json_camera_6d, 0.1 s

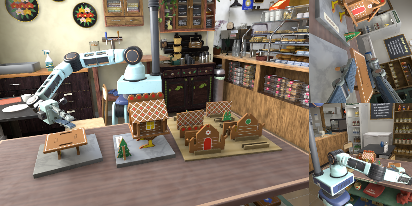R -352 78 836, 80 25 -54, 0 -91 -42, 22. Base. Camera 427, -4 -95 -31
{"arm": {"position": [-0.352, 0.078, 0.836], "rotation": [0.600, -0.336, 0.727, 0.003, -0.907, -0.421], "gripper": 0.022}, "base": [0.000, 0.000, 0.000]}

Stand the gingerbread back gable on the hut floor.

{"arm": {"position": [-0.303, 0.054, 0.840], "rotation": [0.602, -0.386, 0.700, 0.046, -0.858, -0.512], "gripper": 0.022}, "base": [0.000, 0.000, 0.000]}
